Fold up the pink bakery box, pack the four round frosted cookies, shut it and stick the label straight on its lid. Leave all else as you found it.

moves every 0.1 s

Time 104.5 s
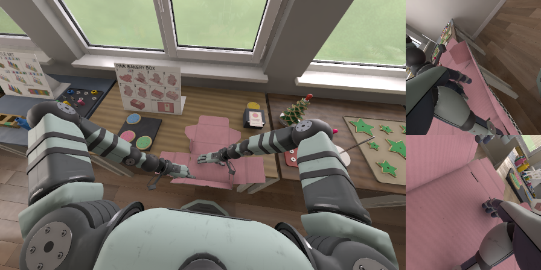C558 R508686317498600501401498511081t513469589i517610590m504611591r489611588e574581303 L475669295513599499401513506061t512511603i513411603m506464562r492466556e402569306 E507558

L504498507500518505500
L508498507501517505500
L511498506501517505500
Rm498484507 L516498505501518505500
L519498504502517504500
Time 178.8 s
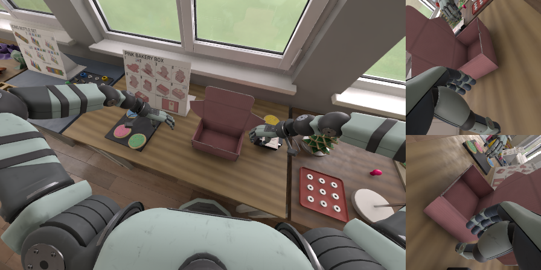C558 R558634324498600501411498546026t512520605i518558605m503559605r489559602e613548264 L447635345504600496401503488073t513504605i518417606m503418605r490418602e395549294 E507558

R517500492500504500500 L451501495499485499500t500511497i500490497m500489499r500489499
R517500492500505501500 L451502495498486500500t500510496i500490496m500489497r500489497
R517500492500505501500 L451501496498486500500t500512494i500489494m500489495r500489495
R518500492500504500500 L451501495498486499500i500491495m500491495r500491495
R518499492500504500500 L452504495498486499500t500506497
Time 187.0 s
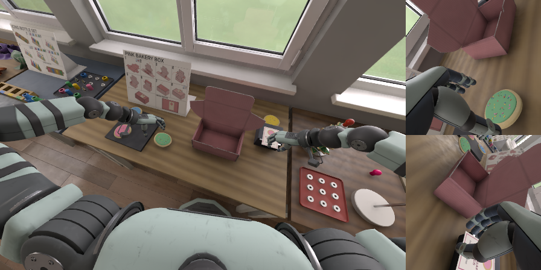C558 R575634318498600502418497557026t512520605i518558605m503559605r489559602e622556247 L442636341505600493414501450074t513503605i518420607m504412606r489416603e383552281 E507558

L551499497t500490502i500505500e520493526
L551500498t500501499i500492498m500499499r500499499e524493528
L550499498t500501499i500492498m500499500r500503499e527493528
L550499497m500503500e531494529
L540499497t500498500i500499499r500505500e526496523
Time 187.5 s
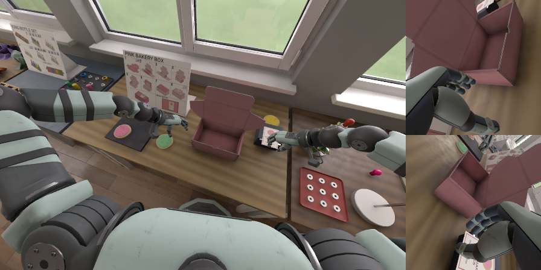C558 R574634318498600502418497557026t512520605i518558605m503559605r489559602e621556246 L470636340505600493414501450069t513499605i518417606m504417605r490419602e396548296 E507558

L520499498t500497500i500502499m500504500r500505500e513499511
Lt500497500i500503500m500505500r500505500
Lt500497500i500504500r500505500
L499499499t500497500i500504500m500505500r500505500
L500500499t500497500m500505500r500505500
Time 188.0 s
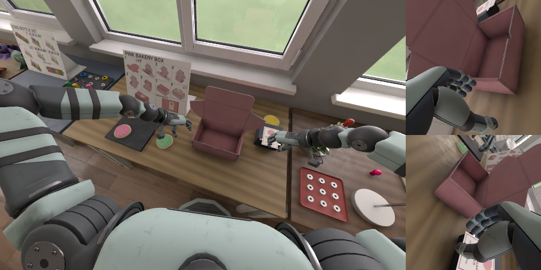C558 R575634318498600502418497557026t512520605i518558605m503559605r489559602e622556246 L473636340506600493414502450059t513495605i517423606m504424605r490426602e400548299 E507558

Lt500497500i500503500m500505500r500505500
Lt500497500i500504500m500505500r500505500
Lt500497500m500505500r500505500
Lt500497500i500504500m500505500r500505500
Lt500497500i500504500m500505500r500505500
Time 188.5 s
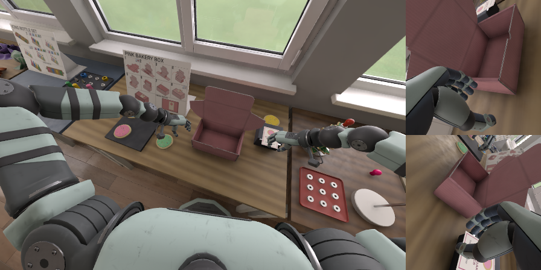C558 R574634318498600502418497557026t512520605i518558605m503559605r489559602e621556246 L473636339506600493414502450048t513491605i517428606m504432606r490434602e400548298 E507558

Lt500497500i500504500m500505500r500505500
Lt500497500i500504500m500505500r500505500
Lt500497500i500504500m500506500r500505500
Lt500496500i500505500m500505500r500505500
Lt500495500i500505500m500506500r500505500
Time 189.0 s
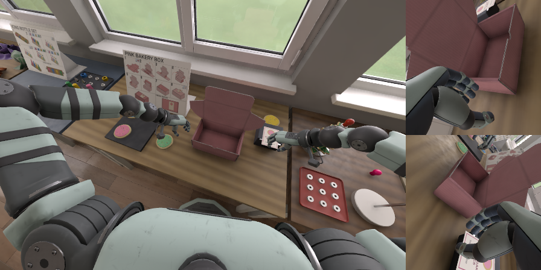C558 R574634318498600502418497557026t512520605i518558605m503559605r489559602e621556246 L473636339506600493414502450036t513486605i517435606m504440606r490442602e400548298 E507558

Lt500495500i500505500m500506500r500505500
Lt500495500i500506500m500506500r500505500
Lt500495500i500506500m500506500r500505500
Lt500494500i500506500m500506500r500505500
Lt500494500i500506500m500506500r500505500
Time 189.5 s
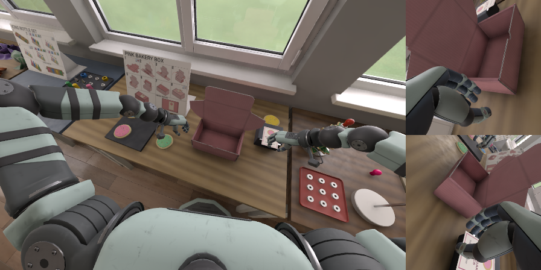C558 R574634318498600502418497557026t512520605i518558605m503559605r489559602e621556246 L473636339506600493414502450020t513479605i517443606m504449606r490449602e400548298 E507558

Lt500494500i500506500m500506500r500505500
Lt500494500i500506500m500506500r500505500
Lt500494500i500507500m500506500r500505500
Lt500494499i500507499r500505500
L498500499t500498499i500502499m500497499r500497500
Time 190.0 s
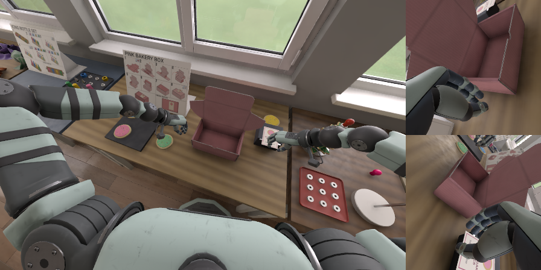C558 R574634318498600502418497557026t512520605i518558605m503559605r489559602e621556246 L473636339506600493414502450002t513470605i517453605m504457606r490457602e400548298 E507558

L485504500t500503500i500495500m500490500r500491500
L468509500t499508500i500490500m500487500r500486500
L459513500501501499500t500511500i500489500m500488500r500491500
L457515500501501498500t500511500i500489500m500488500r500489500
L461520502t500512500i500488500m500488500r500488500
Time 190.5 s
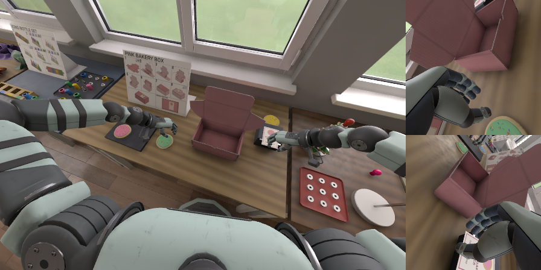C558 R575634318498600502418497557026t512520605i518558605m503559605r489559602e622556246 L455643340507600494413503450029t513481604i517440605m504440605r490440602e391552292 E507558

L466525504t500512500i500488500m500488500r500487500
L475525505t500512500i500489500m500489500r500488500
L484520504t500512500i500489500m500489500r500489500
L492512502t500512500i500489500m500489500r500489500
Lt500512500i500489500m500489500r500489500
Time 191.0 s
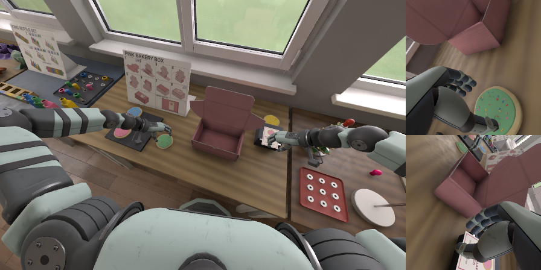C558 R575634318498600502418497557026t512520605i518558605m503559605r489559602e622556246 L445653342507600494413503450066t513500605i517421605m504422606r489421603e389558291 E507558

Lt500511499i500492500m500489500r500489500
Lt500510498i500491498m500489499r500491499
Li500493498r500493499
L500500499
hold
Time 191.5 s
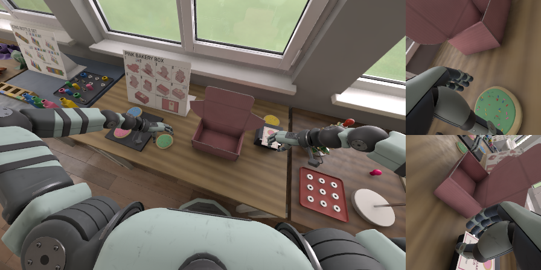C558 R575634318498600502418497557026t512520605i518558605m503559605r489559602e622556246 L445653342507600494413503450081t513511603i518410604m504410605r489410602e389558291 E507558

L500505499502500501500
L499511498504500502500
L499515498504500503500
L498516499503500503500
L499516499502500501500e502512505
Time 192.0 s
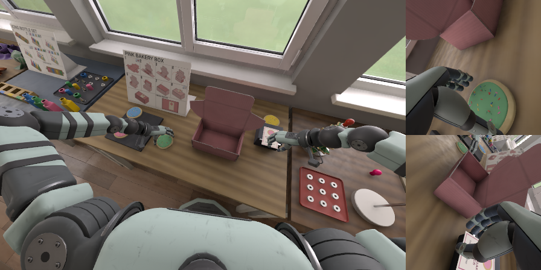C558 R575634318498600502418497557026t512520605i518558605m503559605r489559602e622556246 L444660342503600499413502451081t512512603i518410603m504409605r489409602e390561293 E507558

L500515499
L499513499501500500500
L500510500
L500506499
Lt500496501
